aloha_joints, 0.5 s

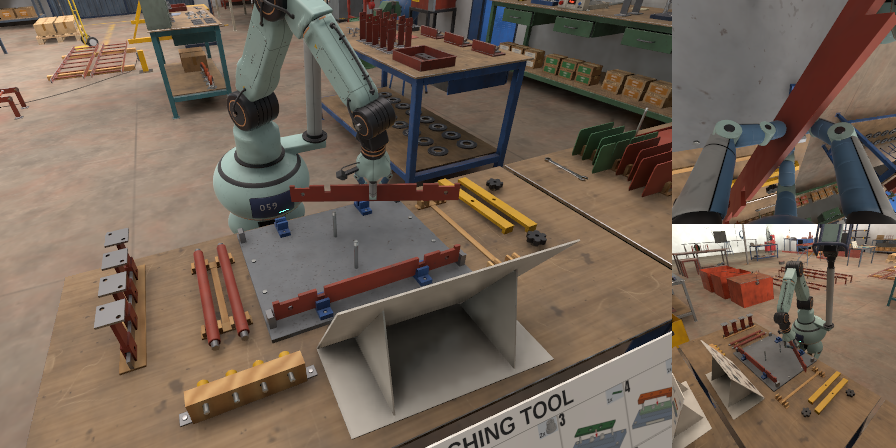R joints -25 22 110 14 54 -138, 336 231 111, -28 14 -95, -86 41 31, 8, tips 0 -6 137, 10 11 143, -10 11 143. Torso joints 279. Base. Camera 1174 -179 676, -77 27 -58, 36 93 -4
[-0.439, 0.382, 1.911, 0.239, 0.934, -2.413, 0.06, 0.000, -0.006, 0.137, 0.010, 0.011, 0.143, -0.010, 0.011, 0.143, 0.279, 0.000, 0.000, 0.000]

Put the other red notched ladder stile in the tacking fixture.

[-0.363, 0.275, 2.098, 0.126, 0.920, -2.738, 0.00, 0.000, 0.013, 0.121, 0.004, -0.002, 0.136, -0.005, -0.001, 0.136, 0.279, 0.000, 0.000, 0.000]
